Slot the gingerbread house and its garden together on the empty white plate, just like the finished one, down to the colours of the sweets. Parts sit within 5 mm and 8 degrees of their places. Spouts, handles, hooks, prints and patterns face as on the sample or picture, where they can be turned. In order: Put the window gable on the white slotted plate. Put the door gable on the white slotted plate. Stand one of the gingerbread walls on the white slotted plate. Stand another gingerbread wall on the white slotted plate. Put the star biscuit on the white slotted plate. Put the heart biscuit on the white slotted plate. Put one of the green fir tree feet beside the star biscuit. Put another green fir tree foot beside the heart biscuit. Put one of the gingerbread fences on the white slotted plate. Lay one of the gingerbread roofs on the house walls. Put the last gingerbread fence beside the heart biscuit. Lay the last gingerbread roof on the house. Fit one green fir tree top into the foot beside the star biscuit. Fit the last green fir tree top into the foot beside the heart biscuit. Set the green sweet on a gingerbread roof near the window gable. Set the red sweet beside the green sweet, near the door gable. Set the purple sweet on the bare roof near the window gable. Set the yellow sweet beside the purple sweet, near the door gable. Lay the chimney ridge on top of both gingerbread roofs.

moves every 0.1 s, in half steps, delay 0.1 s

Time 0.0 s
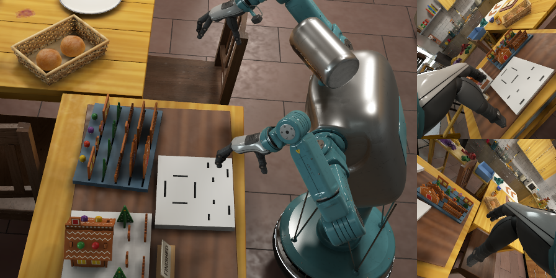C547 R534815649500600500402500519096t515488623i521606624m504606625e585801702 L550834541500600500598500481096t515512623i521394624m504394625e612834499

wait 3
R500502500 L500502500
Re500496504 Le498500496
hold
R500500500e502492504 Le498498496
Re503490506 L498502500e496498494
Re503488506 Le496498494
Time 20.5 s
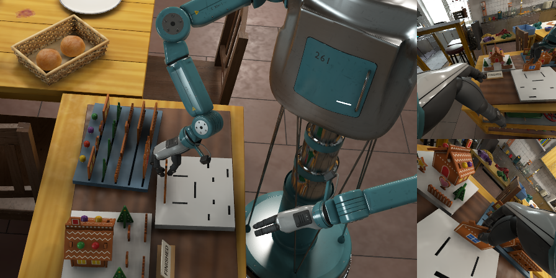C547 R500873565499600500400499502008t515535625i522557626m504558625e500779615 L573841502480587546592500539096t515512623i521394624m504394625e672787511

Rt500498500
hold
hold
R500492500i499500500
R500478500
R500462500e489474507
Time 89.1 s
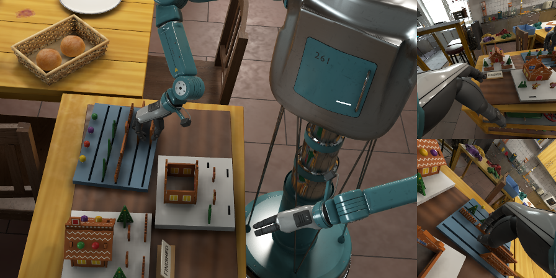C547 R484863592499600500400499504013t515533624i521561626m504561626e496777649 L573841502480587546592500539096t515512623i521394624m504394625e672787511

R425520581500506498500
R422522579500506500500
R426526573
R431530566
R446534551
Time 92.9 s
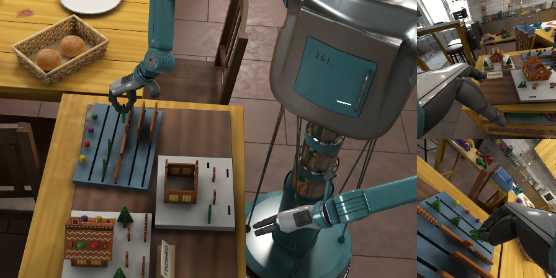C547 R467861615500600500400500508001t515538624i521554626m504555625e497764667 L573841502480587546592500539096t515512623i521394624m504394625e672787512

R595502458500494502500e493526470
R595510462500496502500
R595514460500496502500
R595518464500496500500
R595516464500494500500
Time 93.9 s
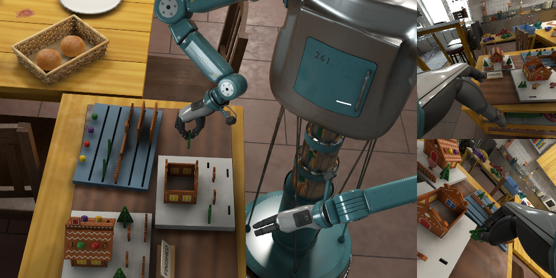C547 R518865594497600500400497499001t515538624i521554626m504555625e500789643 L573841502480587546592500539096t515512623i521394624m504394625e672787511

R561542483
R535542489
R516538495
R504522500
hold
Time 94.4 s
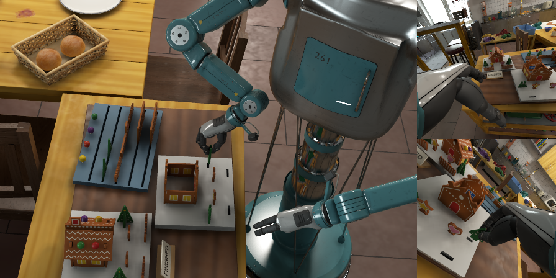C547 R532876590497600500400497499001t515538624i521554626m504555625e509802634 L573841502480587546592500539096t515512623i521394624m504394625e672787511

hold
R500500500
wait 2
R498508500500500498500
R498516498500500496500
R498514500
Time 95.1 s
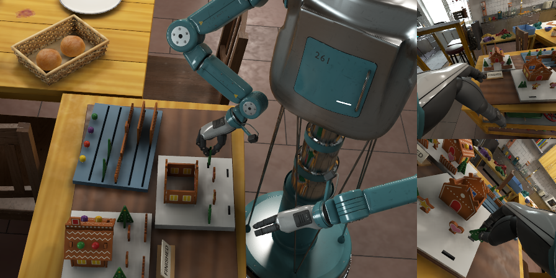C547 R532877590498600500400498499001t515538624i521554626m504555625e509802634 L573841502480587546592500539096t515512623i521394624m504394625e672787511

R500510500500500498500
R500510500
R500510500e501500492
R500506500
hold
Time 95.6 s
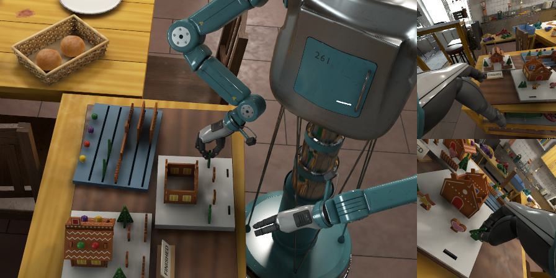C547 R532880590499600500400499499001t515538624i521554626m504555625e509802634 L573841502480587546592500539096t515512623i521394624m504394625e672787511

hold
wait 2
R500506500
R500512500502502498500
R500514500
R500512500
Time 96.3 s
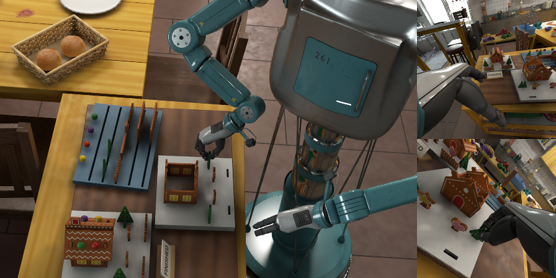C547 R532882590500600501400500499001t515538624i521554626m504555625e510803634 L573841502480587546592500539096t515512623i521394624m504394625e672787511

R500508500
hold
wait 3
Rt501505499i500496499m500499500
Rt500499500i500499500m500499500
Ri500501500m500501500
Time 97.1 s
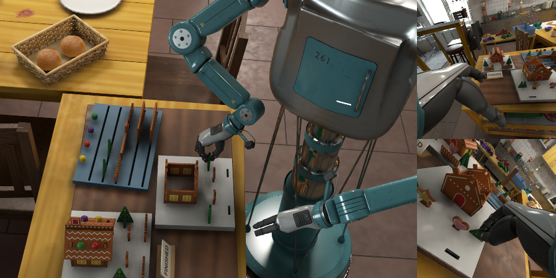C547 R532884590500600501400500500002t515538624i521555626m504555626e510803634 L573841502480587546592500539096t515512623i521394624m504394625e672787511

Rt500499500i500502500m500502500
Rt500499500i500503500m500503500
Rt500497500i500503500m500503500
Rt500496500i500504500m500504500
Rt500498500i500504500
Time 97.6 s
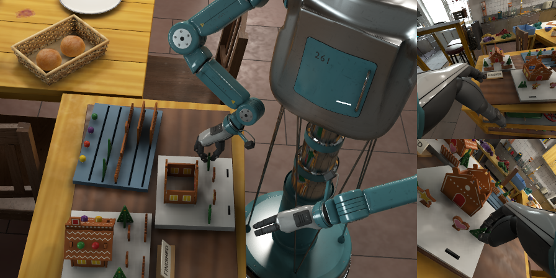C547 R532884590500600501400500500008t514535624i521558626m504558625e510803634 L573841502480587546592500539096t515512623i521394624m504394625e672787511

Rt501499500
Rt501499500
R500492500
R500476500
R496464498
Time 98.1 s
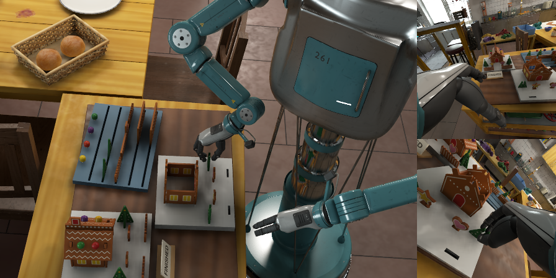C547 R532882590500600501400500500013t515533624i521561626m504561626e510803634 L573841502480587546592500539096t515512623i521394624m504394625e672787511

R488460499
R466464499498500500500
R437472495
R415484493496502500500e466450525
R403492494494504501500
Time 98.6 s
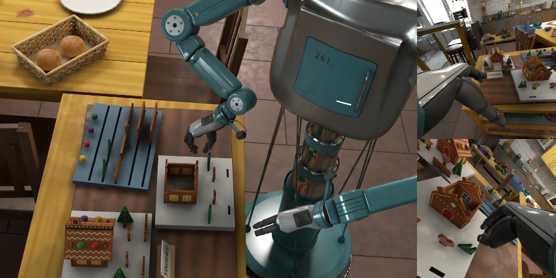C547 R522873589500600500400500500013t515533624i521561626m504561626e505796638 L573841502480587546592500539096t515512623i521394624m504394625e672787511

R397496493492506501500
R395500493492506501500
R395502495492504501500
R395504493492504501500
R395508493492506501500
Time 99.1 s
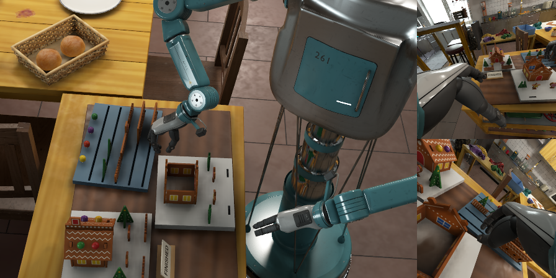C547 R494873587500600493400500505013t515533624i521561626m504561626e499785645 L573841502480587546592500539096t515512623i521394624m504394625e672787511

R397512493490506501500e494484503
R401518494492504501500e496490494
R409522496494502501500
R431526496
R460528497
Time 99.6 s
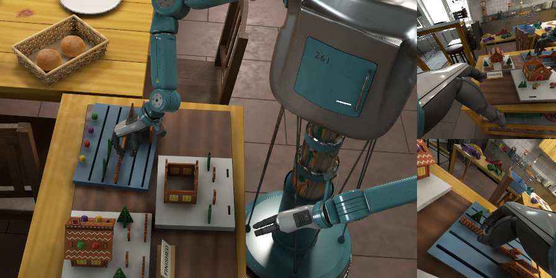C547 R468878585500599486400501508013t515533624i521561626m504561626e497782645 L573841502480587546592500539096t515512623i521394624m504394625e672787512

R482522500
R494510501
hold
hold
hold
hold
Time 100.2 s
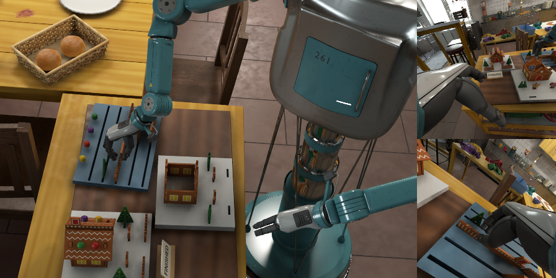C547 R464881585499599486400500508013t515533624i521561626m504561626e498785643 L573841502480587546592500539096t515512623i521394624m504394625e672787511

R500514500500502500500
R500526500498504500500
R500528500
R500524500500502500500
R500514500
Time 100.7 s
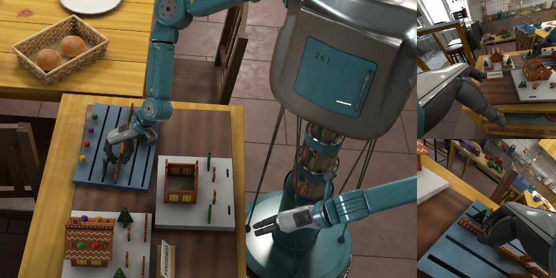C547 R464886585499599485401500510013t515533624i521561626m504561626e500788641 L573841502480587546592500539096t515512623i521394624m504394625e672787511

hold
R500500500
hold
Rt500502500i500496500m500497500
Rt500505500i500493500m500494500
Ri500493499
Rt500504500i500493499m500494499
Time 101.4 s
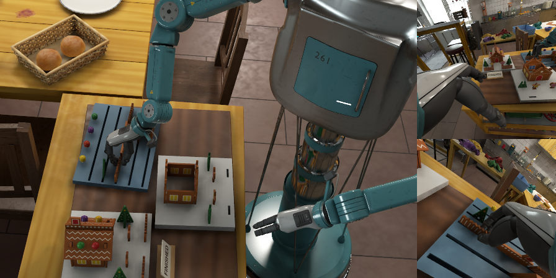C547 R464888585499599486401501510006t515536624i521557626m504557626e500789640 L573841502480587546592500539096t515512623i521394624m504394625e672787512

Ri500498499m500499499
Rt500503499i499497499m500498499
Rt501508497i499495498m500498499
Rt501510496i499492497m501496498
hold
Rm500496498
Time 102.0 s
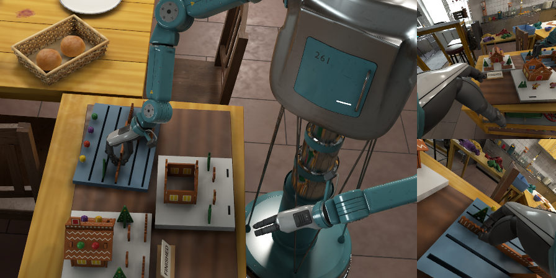C547 R464888585499599486401500510002t515538624i521554625m504555625e500789640 L573841502480587546592500539096t515512623i521394624m504394625e672787511

R500498500
R500484500
R502464500
R512442497
R522426494
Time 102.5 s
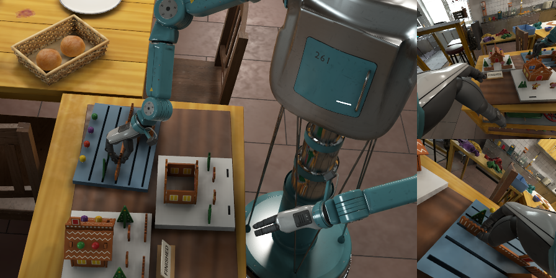C547 R464884585499599486401500510002t515538624i521554625m504555625e499787642 L573841502480587546592500539096t515512623i521394624m504394625e672787511

R539420487e484456521
R556422479
R572430474500498500500
R580440471500496500500
R586452469502496500500
